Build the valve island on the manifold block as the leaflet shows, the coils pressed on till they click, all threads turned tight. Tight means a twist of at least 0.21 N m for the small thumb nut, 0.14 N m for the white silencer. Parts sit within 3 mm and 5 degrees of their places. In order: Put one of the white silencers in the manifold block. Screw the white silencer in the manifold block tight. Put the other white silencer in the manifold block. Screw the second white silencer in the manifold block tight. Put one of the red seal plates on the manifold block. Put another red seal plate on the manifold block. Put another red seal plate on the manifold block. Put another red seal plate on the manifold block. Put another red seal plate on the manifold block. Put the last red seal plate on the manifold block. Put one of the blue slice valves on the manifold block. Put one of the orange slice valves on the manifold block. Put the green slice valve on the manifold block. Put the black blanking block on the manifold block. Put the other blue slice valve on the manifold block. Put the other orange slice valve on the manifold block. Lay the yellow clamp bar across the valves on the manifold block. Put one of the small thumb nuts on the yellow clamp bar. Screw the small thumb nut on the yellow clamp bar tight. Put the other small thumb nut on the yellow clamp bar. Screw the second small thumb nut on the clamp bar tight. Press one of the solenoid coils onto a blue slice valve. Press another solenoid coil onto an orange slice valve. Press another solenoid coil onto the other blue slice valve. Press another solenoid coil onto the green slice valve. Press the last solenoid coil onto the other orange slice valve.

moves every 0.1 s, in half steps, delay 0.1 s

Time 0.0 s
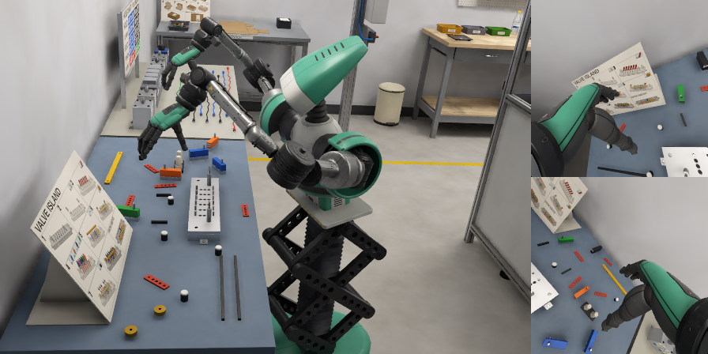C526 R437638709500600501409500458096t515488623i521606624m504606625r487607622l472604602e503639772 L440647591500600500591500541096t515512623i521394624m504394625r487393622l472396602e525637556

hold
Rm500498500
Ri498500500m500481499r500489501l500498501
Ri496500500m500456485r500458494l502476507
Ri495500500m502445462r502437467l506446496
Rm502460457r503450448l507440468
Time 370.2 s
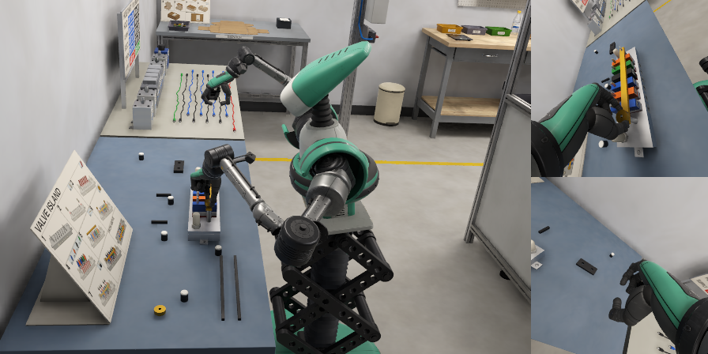C526 R464666745500600500400500491016t517525606i517568608m507544574r490540566l479539559e556661775 L471695610499600501541501409011t516471624i515434625m507455570r490458562l479459556e530674526

Lt496483495i504517494
Lt497482495i505517494
Lt498481495i505517494
Lt499479496i503517495
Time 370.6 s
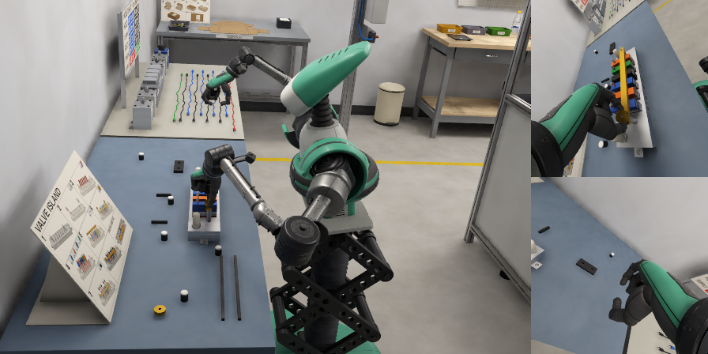C526 R464666745500600500400500491016t517525606i517568608m507544574r490540566l479539559e556661775 L471695611499600501541501409010t510471624i520436625m507455570r490458562l479459556e530674526

Lt501479496i501517495
Lt503479497i499517495
Li498517494
Lt496497500i504501500
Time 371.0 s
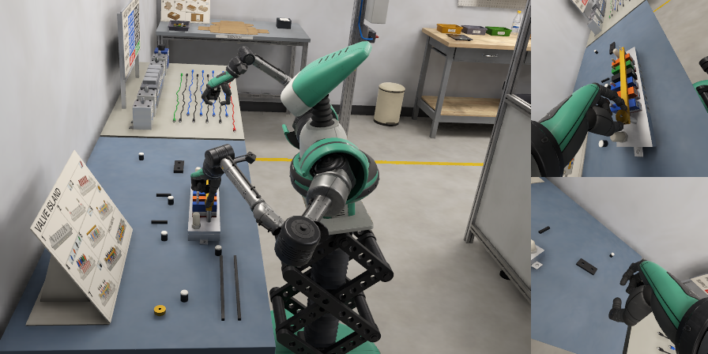C526 R465666745500600500400500491016t517525606i517568608m507544574r490540566l479539559e556661775 L471695610499600501541501409004t503467625i527439625m507455570r490458562l479459556e530673526

Lt495500499i505498500
Lt497502499i504497500
Lt503505500i499494500
Lt510508500i490492500
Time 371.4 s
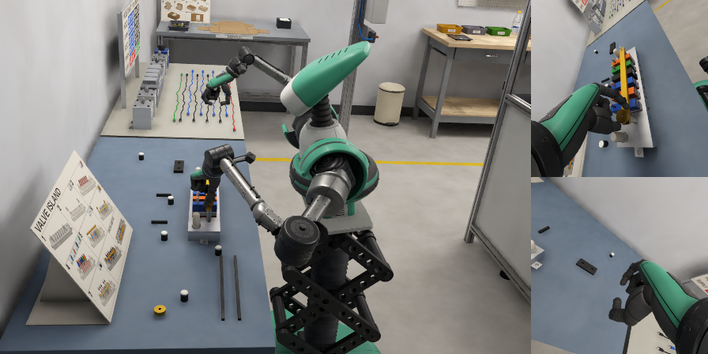C526 R464667745500600500400500491016t517525606i517568608m507544574r490540566l479539559e556661775 L471695611499600501541501409005t498467624i532438625m507455570r490458562l479459556e530674526

Lt516508500i485493500
Lt515504500i487497500
Lt509496499i493504499
Lt504488498i499512498
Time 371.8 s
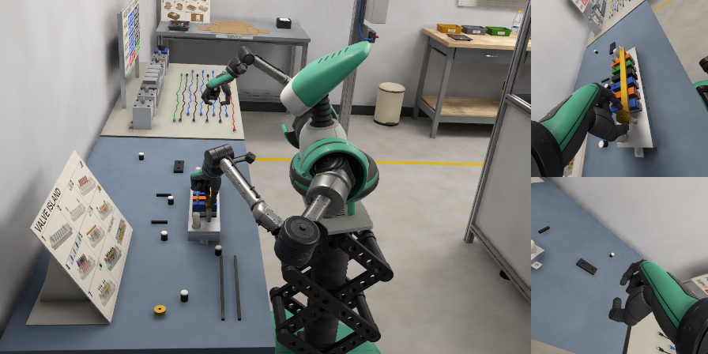C526 R464666745500600500400500491016t517525606i517568608m507544574r490540566l479539559e556661776 L471695611499600501541501409017t515474624i516430625m507455570r490458562l479459556e530674526

Lt501482496i502517496
L500500500t497483496i502516496
hold
Lt497483495i503516495
Lt497482495i504517495
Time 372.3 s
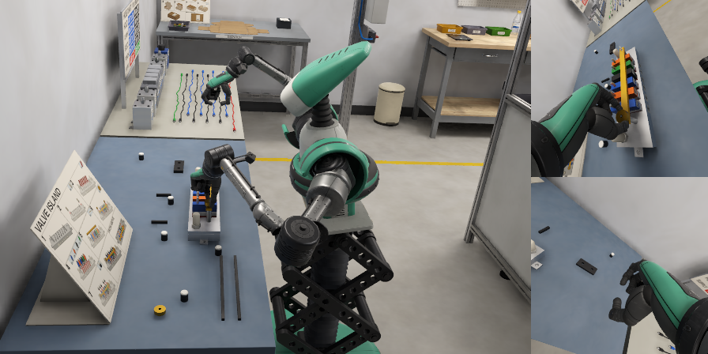C526 R464666745500600500400500491016t517525606i517568608m507544574r490540566l479539559e556661775 L471695611499600501541501409011t515471625i515434625m507455570r490458562l479459556e530674526

Lt497481495i505517495
Lt498480496i504518495
Lt499479496i503518495
Lt501478496i501518495
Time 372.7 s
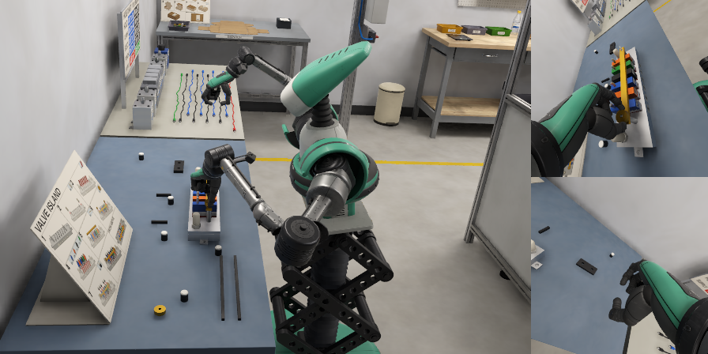C526 R464666745500600500400500491016t517525606i517568608m507544574r490540566l479539559e556661775 L471695610499600501541501409010t509470625i522436625m507455570r490458562l479459556e530674526

hold
Lt497496500i503501500
Lt496499500i504498500
Lt496500500i504497500
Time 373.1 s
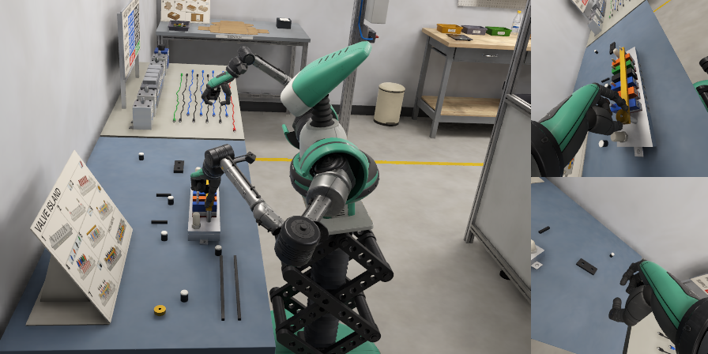C526 R465666745500600500400500491016t517525606i517568608m507544574r490540566l479539559e556661775 L471695610499600501541501409004t501467625i529440625m507455570r490458562l479459556e530673526

Lt500503500i500495500
Lt508507500i494493500
Lt515508500i487492500
Lt516506499i485495499
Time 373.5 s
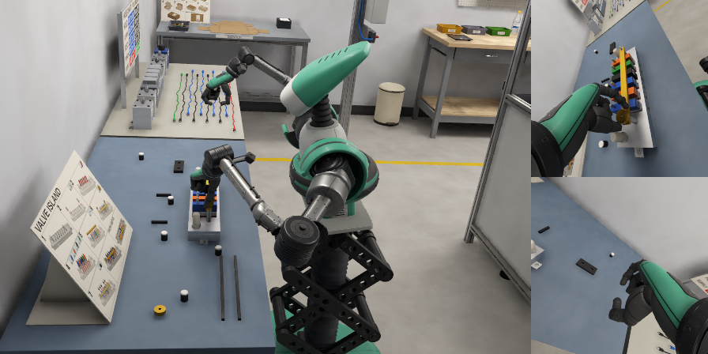C526 R464667745500600500400500491016t517525606i517568608m507544574r490540566l479539559e556661776 L471695611499600501541501409009t500469625i529435625m507455570r490458562l479459556e530674526

Lt511500499i490500499
Lt505491498i496509499
Lt502484496i501516497
Lt501481495i502517496
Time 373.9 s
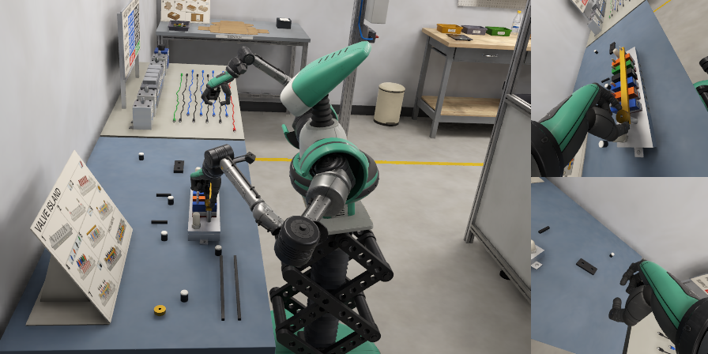C526 R464666745500600500400500491016t517525606i517568608m507544574r490540566l479539559e556661776 L471695610499600501541501409014t516473624i515432625m507455570r490458562l479459556e530674526

Lt498483496i503517496
Lt497483495i503517495
Lt497482495i504517495
Lt497481495i505517494
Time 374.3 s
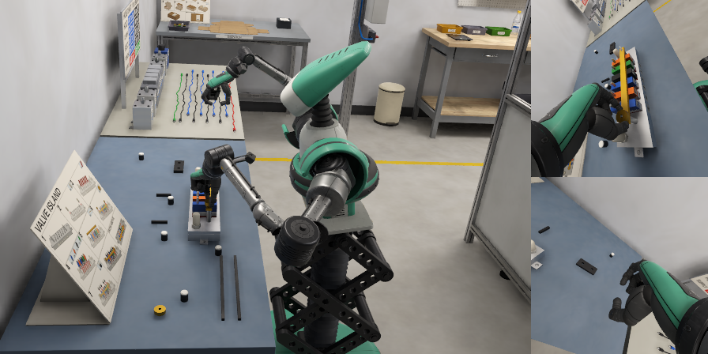C526 R464666745500600500400500491016t517525606i517568608m507544574r490540566l479539559e556661775 L471695611499600501541501409012t514471624i516434625m507455570r490458562l479459556e530674526

Lt498480495i505518494
Lt499479496i504518495
Lt501478496i501518495
Lt503478496
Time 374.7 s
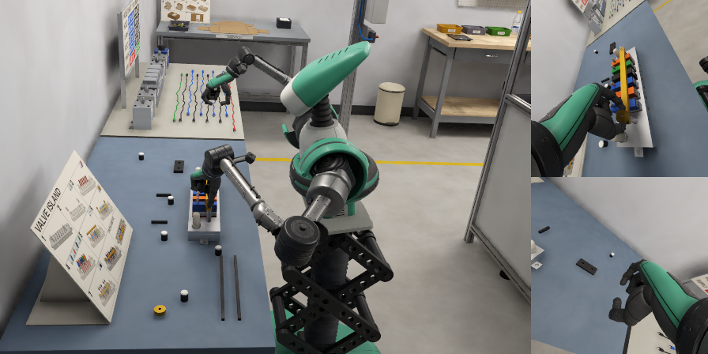C526 R464666745500600500400500491016t517525606i517568608m507544574r490540566l479539559e556661775 L471695610499600501541501409009t507470624i524437625m507455570r490458562l479459556e530674526

Li496517494
Lt497497500i504500500
Lt495500500i505498500
Lt497502500i503496500
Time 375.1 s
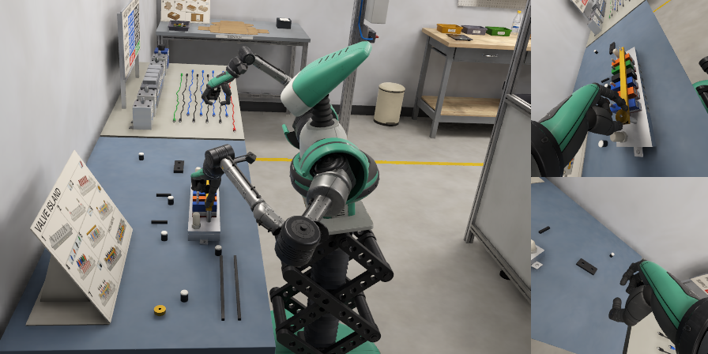C526 R465666745500600500400500491016t517525606i517568608m507544574r490540566l479539559e556661775 L471695610499600501541501409004t501466625i529440625m507455570r490458562l479459556e530673526

Lt504505499i497493500
Lt512507500i489492500
Lt517507500i485493500
Lt514503500i488498500
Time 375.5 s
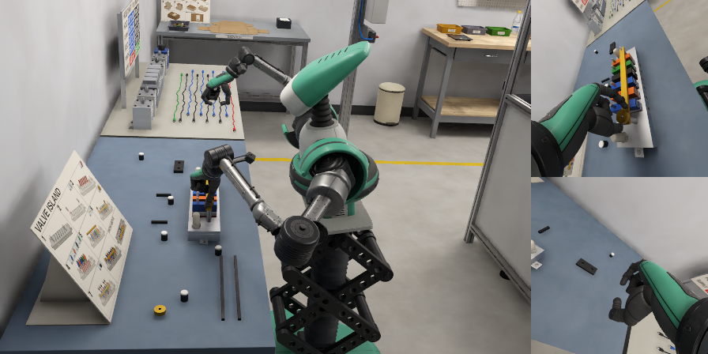C526 R464667745500600500400500491016t517525606i517568608m507544574r490540566l479539559e556661776 L471695611499600501541501409012t504471625i527433625m507455570r490458562l479459556e530674526

Lt507495498i494505499
Lt503486497i500514497
Lt501482496i502518496
Lt497483496
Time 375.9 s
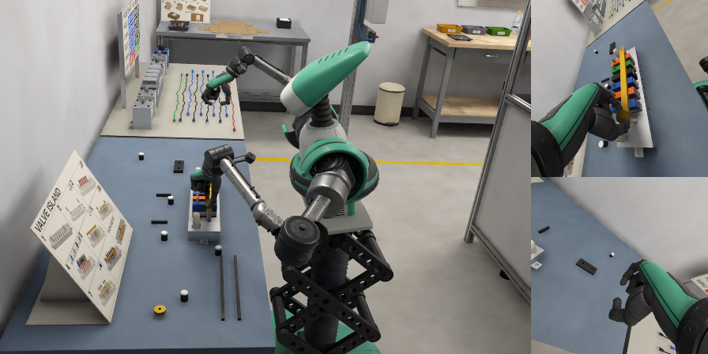C526 R464666745500600500400500491016t517525606i517568608m507544574r490540566l479539559e556661775 L471695611500600501541501409013t517472624i515433625m507455570r490458562l479459556e530674526

Li503517495
Lt496482495i504517495
Li504518494
Lt497480495i504518494
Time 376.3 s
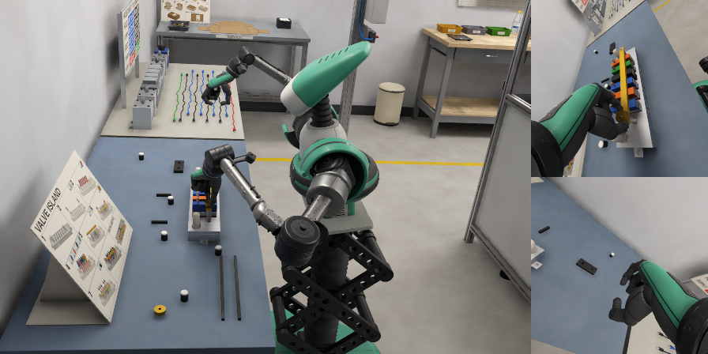C526 R465666745500600500400500491016t517525606i517568608m507544574r490540566l479539559e556661775 L471695611499600501541501409012t514471625i517434625m507455570r490458562l479459556e530674526

Lt498479495i503518494
Lt500479496i502518495
Lt502479496i500518495
Li498518495
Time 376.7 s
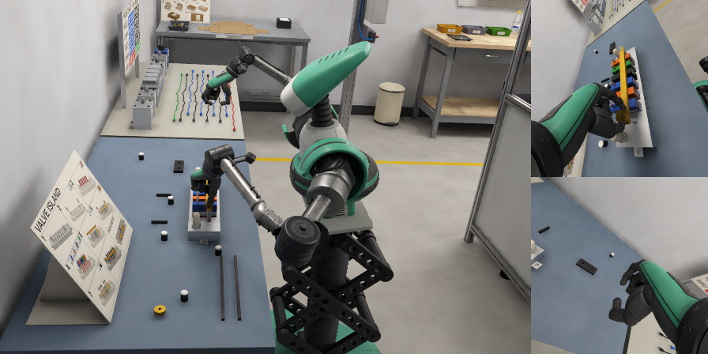C526 R465666745500600500400500491016t517525606i517568608m507544574r490540566l479539559e556661775 L471695610500600501541501409007t505468624i525437625m507455570r490458562l479459556e530674526

Lt497497500i503501500
Lt496500500i504498500
Lt497501500i504496500
Lt501504500i499494500
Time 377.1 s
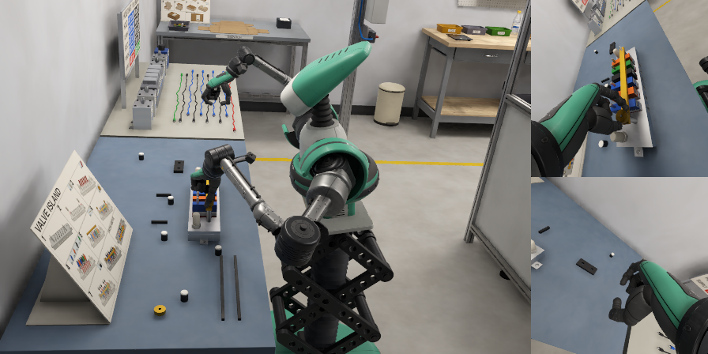C526 R465666745500600500400500491016t517525606i517568608m507544574r490540566l479539559e556661775 L471695610499600501541501409004t500466625i530440625m507455570r490458562l479459556e530674526

Lt509507500i492492500
Lt515508500i486493500
Lt515506500i486495500
Lt510498499i491502499
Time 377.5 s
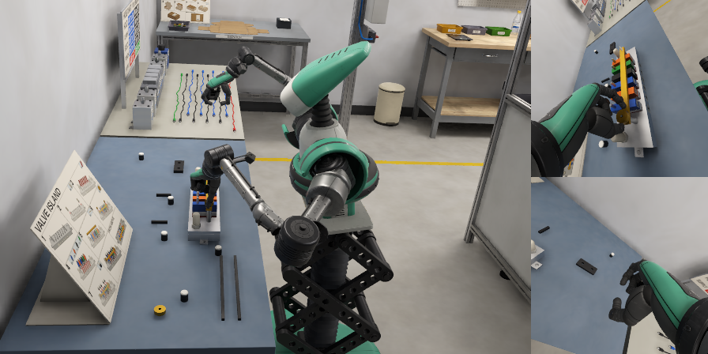C526 R464666745500600500400500491016t517525606i517568608m507544574r490540566l479539559e556661776 L471695611499600501541501409015t507473625i524431625m507455570r490458562l479459556e530674526

Lt505489498i498511498
Lt502483496i502518496
Lt497483496i502517496
Li502516496
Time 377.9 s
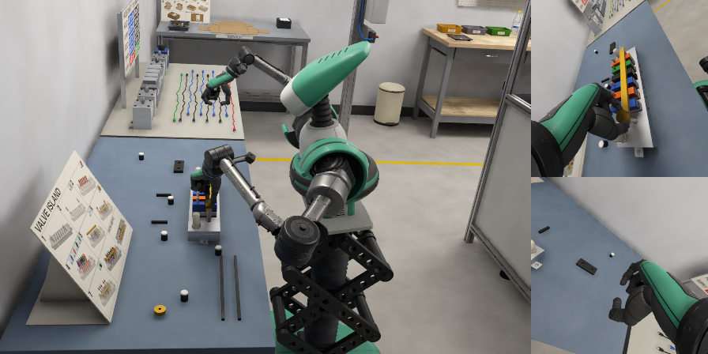C526 R464666745500600500400500491016t517525606i517568608m507544574r490540566l479539559e556661775 L471695610499600501541501409012t516471624i516434625m507455570r490458562l479459556e530674526

Lt497483495i503516495
Lt498482495i505517495
Lt498481495
Lt498480495i504517494
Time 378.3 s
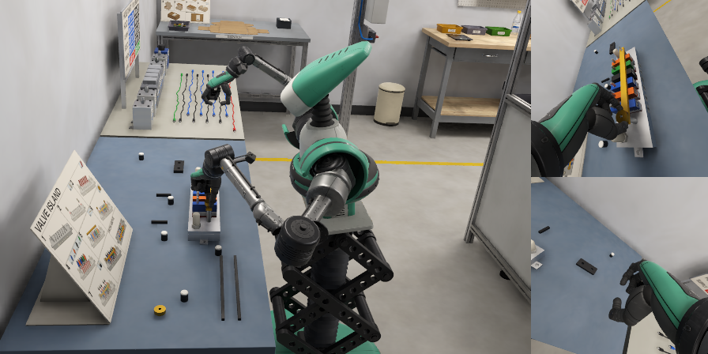C526 R465666745500600500400500491016t517525606i517568608m507544574r490540566l479539559e556661775 L471695611499600501541501409011t512471624i517435625m507455570r490458562l479459556e530674526

Lt499479496i502518495
Lt501479496i501518494
Lt503479497i499517495
Lt497496500i504502500
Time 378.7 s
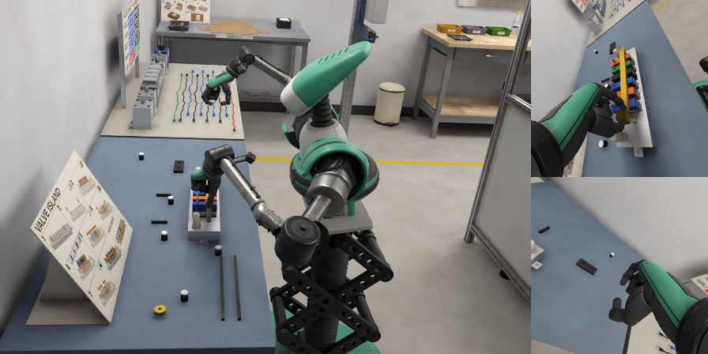C526 R465666745500600500400500491016t517525606i517568608m507544574r490540566l479539559e556661775 L471695610499600501541501409006t504468625i526439625m507455570r490458562l479459556e530674526

Lt496499500i504499500
Lt496500500i505498500
Lt499502500i501496500
Lt506506500i495493500
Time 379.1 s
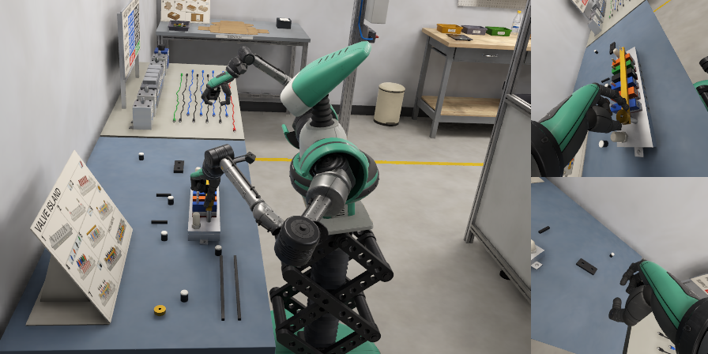C526 R464667745500600500400500491016t517525606i517568608m507544574r490540566l479539559e556661775 L471695610499600501541501409005t498466625i531439625m507455570r490458562l479459556e530674526

Lt513508500i487492500
Lt517507499i485494500
Lt513502499i489499500
Lt507493498i496507499
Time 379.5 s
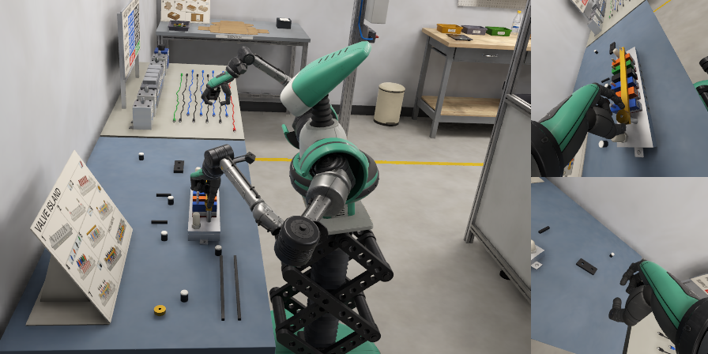C526 R464666745500600500400500491016t517525606i517568608m507544574r490540566l479539559e556661776 L471695610499600501541501409016t510473625i520430625m507455570r490458562l479459556e530674526

Lt502485497i501515497
L500500500t501482496i502518496
Lt497483496
Li503516495
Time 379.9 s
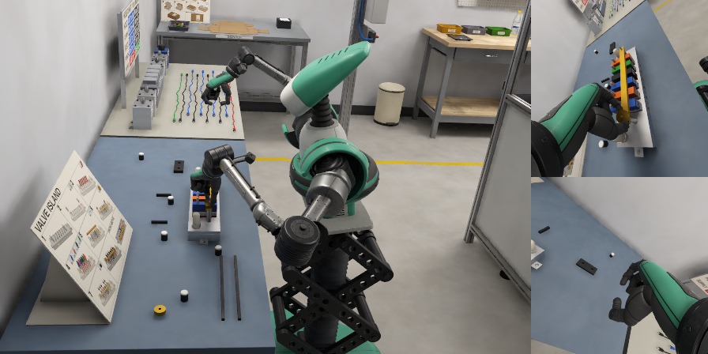C526 R464666745500600500400500491016t517525606i517568608m507544574r490540566l479539559e556661775 L471695610499600501541501409011t516471624i515434625m507455570r490458562l479459556e530674526

Lt497482495i504516494
Lt497481495i505517494
Lt498480495i504517494
L500500500t499479496i503517495
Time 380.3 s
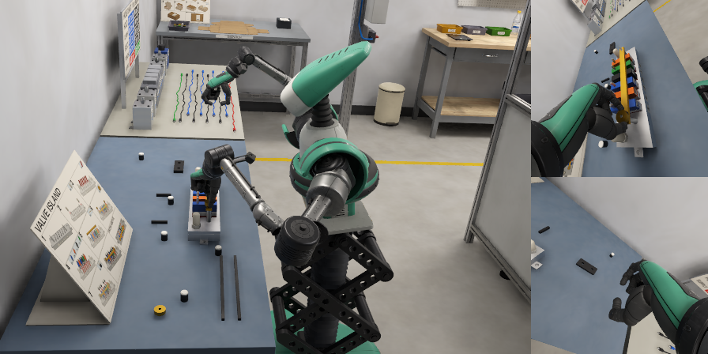C526 R464666745500600500400500491016t517525606i517568608m507544574r490540566l479539559e556661775 L471695611500600501541501409011t510471625i520435625m507455570r490458562l479459556e530674526

Lt501479496i502518495
Lt503479496i500518495
Lt505479496
Lt497497500i503500500
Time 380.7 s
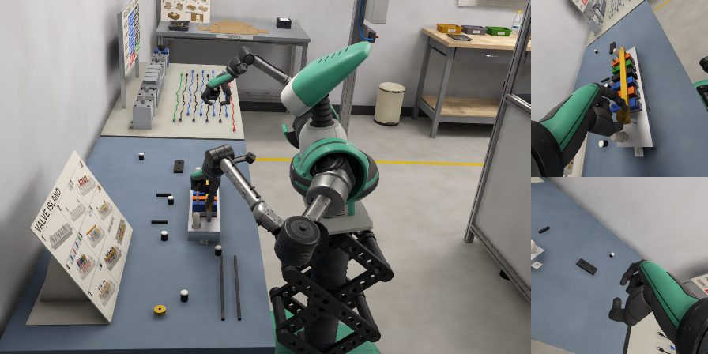C526 R464666745500600500400500491016t517525606i517568608m507544574r490540566l479539559e556661775 L471695610499600501541501409004t502467624i528440625m507455570r490458562l479459556e530674526

Lt496500500i504497500
Lt497501500i503496500
Lt503504500i498494500
Lt510507500i490492500
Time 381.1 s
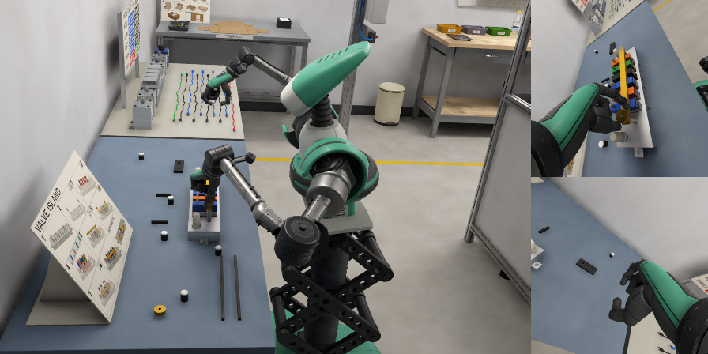C526 R464667745500600500400500491016t517525606i517568608m507544574r490540566l479539559e556661775 L471695611499600501541501409006t498467625i532437625m507455570r490458562l479459556e530674526

Lt516508500i485493500
Lt516504500i487497500
Lt509497499i493504499
L500500500t504488497i499512498
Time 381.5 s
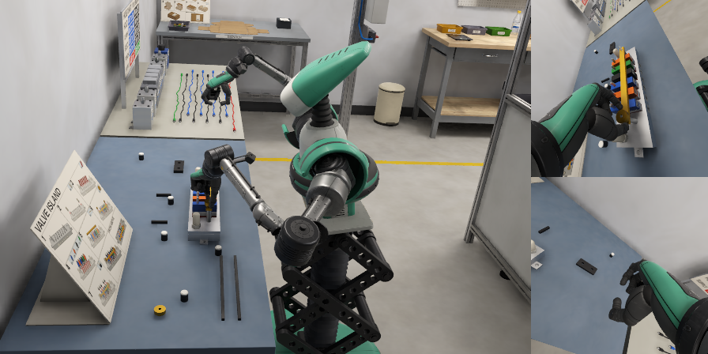C526 R464666745500600500400500491016t517525606i517568608m507544574r490540566l479539559e556661776 L471695611499600501541501409017t515474625i516430625m507455570r490458562l479459556e530674526

Lt501482495i502517496
Lt497482496i502517496
Li503516495
Lt497482495i503516495
Lt497481495i504517495
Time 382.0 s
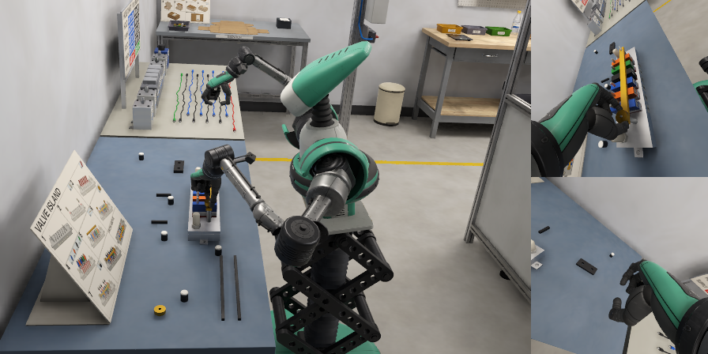C526 R465666745500600500400500491016t517525606i517568608m507544574r490540566l479539559e556661775 L471695611499600501541501409012t514472625i515434625m507455570r490458562l479459556e530674526

Lt498480495i504517495
Lt498479495i504518494
Lt500478495i503518494
Lt501478496
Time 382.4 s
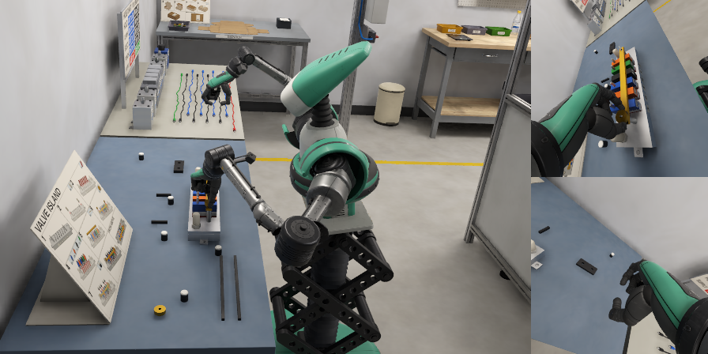C526 R465666745500600500400500491016t517525606i517568608m507544574r490540566l479539559e556661775 L471695611500600501541501409010t509471625i522436625m507455570r490458562l479459556e530674526

Li498517495
Lt496496499i503502500
Lt495499499i504499500
Lt495500500i504497500
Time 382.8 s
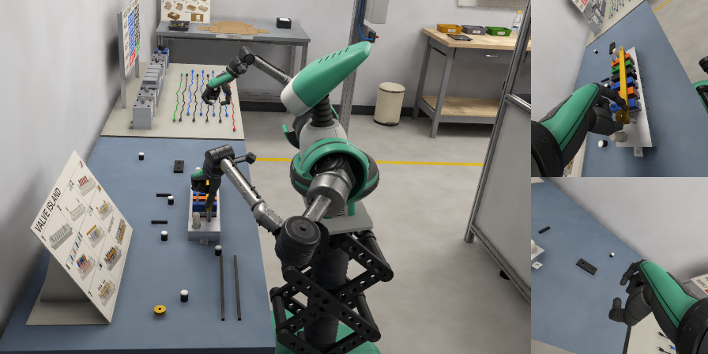C526 R465666745500600500400500491016t517525606i517568608m507544574r490540566l479539559e556661775 L471695610499600501541501409004t502467625i529440625m507455570r490458562l479459556e530674526

Lt499502500i500495500
Lt507506500i493492500
Lt515508500i487492500
Lt516506500i485495500
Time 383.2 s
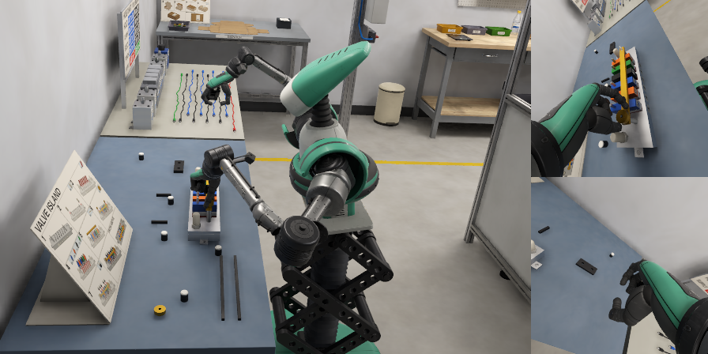C526 R464667745500600500400500491016t517525606i517568608m507544574r490540566l479539559e556661776 L471695611499600501541501409009t500469625i529435625m507455570r490458562l479459556e530674526

Lt511500499i490501500
Lt506491498i497509499
Lt502483496i501516497
Lt501481496i502518496
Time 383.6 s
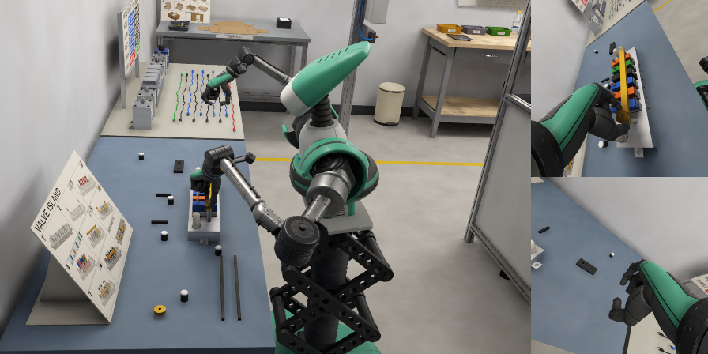C526 R464666745500600500400500491016t517525606i517568608m507544574r490540566l479539559e556661776 L471695611499600501541501409014t516473624i515432625m507455570r490458562l479459556e530674526

Lt497483495i503517495
Li504517495
Lt496482495
Lt497481495i504518494
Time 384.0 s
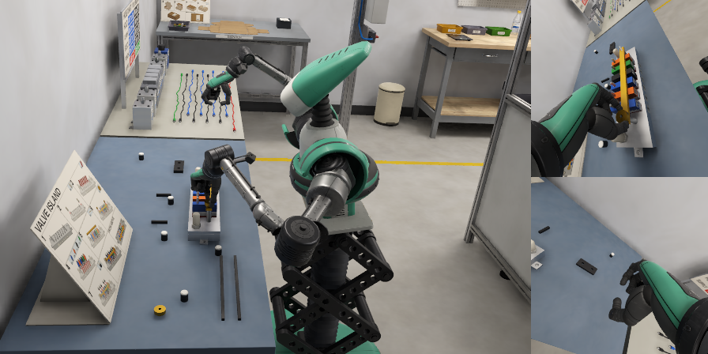C526 R464666745500600500400500491016t517525606i517568608m507544574r490540566l479539559e556661775 L471695611499600501541501409012t514471624i516434625m507455570r490458562l479459556e530674526

Lt499480495i504518494
Lt500479496
Li501518495
Lt504479497
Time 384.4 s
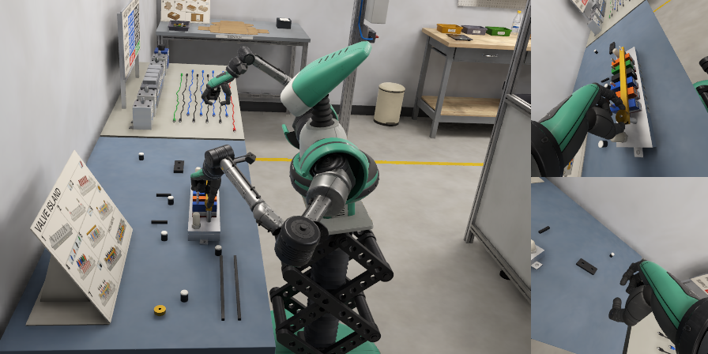C526 R464666745500600500400500491016t517525606i517568608m507544574r490540566l479539559e556661775 L471695610499600501541501409008t506469624i523437625m507455570r490458562l479459556e530674526

Li498517495
Lt496498500i504501500
Lt495501500i506498500
Lt497502500i503496500
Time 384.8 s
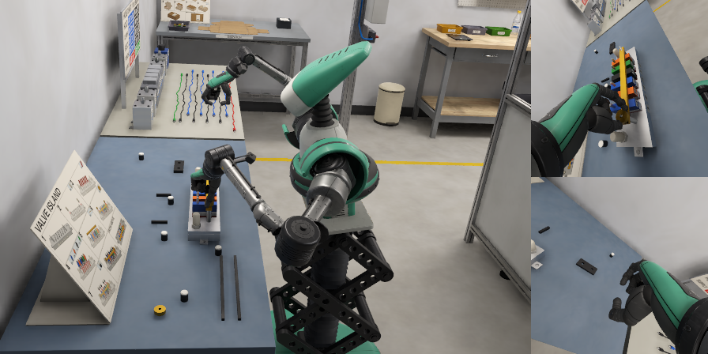C526 R465666745500600500400500491016t517525606i517568608m507544574r490540566l479539559e556661775 L471695610499600501541501409003t501466625i529440625m507455570r490458562l479459556e530674526

Lt504505500i497493500
Lt512508500i489492500
Lt517508500i485493500
Lt514503499i488498500
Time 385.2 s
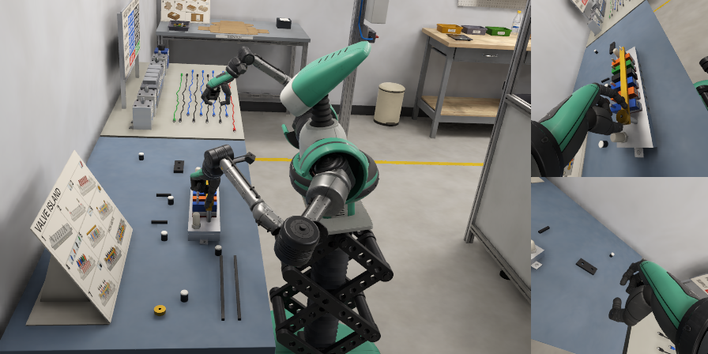C526 R464667745500600500400500491016t517525606i517568608m507544574r490540566l479539559e556661776 L471695611499600501541501409012t503470625i527433625m507455570r490458562l479459556e530674526

Lt508494498i494506499
Lt503486497i500514497
Lt501482496i502518496
Lt497483496i502516496
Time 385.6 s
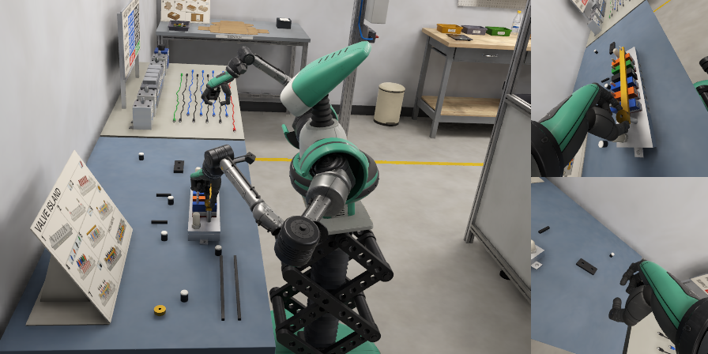C526 R464666745500600500400500491016t517525606i517568608m507544574r490540566l479539559e556661775 L471695611499600501541501409012t517472624i515434625m507455570r490458562l479459556e530674526

Li503516495
Lt497483495
Lt497482495i504517494
Lt498481495i505517494
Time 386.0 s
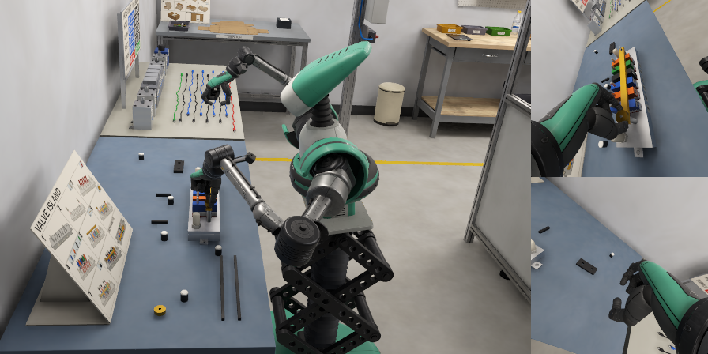C526 R464666745500600500400500491016t517525606i517568608m507544574r490540566l479539559e556661775 L471695611499600501541501409011t513471625i516435625m507455570r490458562l479459556e530674526

Lt498480496i504517495
Lt500479496i502517495
L500500500t502479496i500517495
Lt504479496i499517495
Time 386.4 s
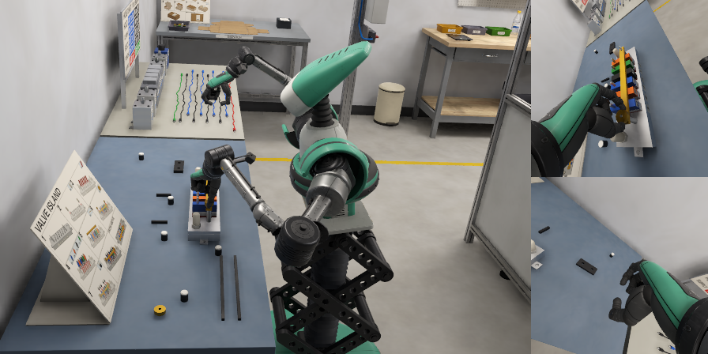C526 R464666745500600500400500491016t517525606i517568608m507544574r490540566l479539559e556661775 L471695610500600501541501409008t506469625i524437625m507455570r490458562l479459556e530674526

Lt496497500i504502500
Lt495500500i504498500
Lt496501500i503496500
Lt502504500i499494500
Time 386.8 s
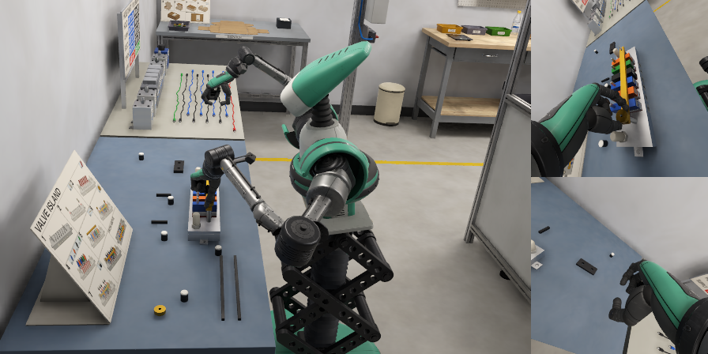C526 R464666745500600500400500491016t517525606i517568608m507544574r490540566l479539559e556661775 L471695610499600501541501409004t499466625i530440625m507455570r490458562l479459556e530674526

Lt509507500i492492500
Lt516508500i486493500
Lt516506499i486495500
Lt510499499i491502500
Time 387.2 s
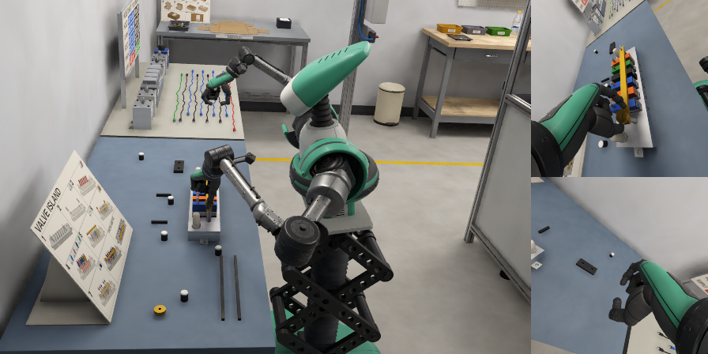C526 R464666745500600500400500491016t517525606i517568608m507544574r490540566l479539559e556661776 L471695610499600501541501409014t507472625i523431625m507455570r490458562l479459556e530674526

Lt504489498i498511498
Lt501483496i501518496
Lt498483496i503517496
Lt497483495i503517495
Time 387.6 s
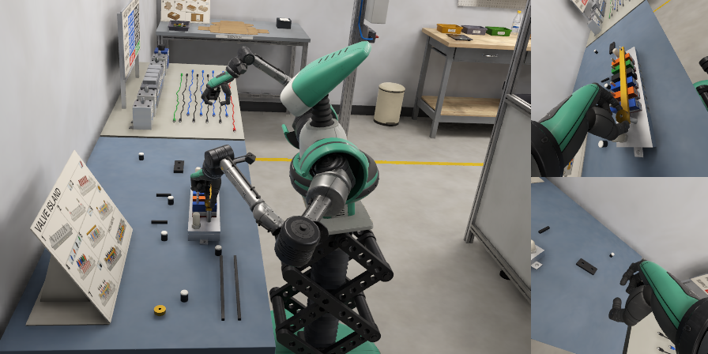C526 R464666745500600500400500491016t517525606i517568608m507544574r490540566l479539559e556661775 L471695610499600501541501409012t516471624i515434625m507455570r490458562l479459556e530674526

Li504517495
Lt497482495
Lt497481495i504517494
Lt498480495i504518494
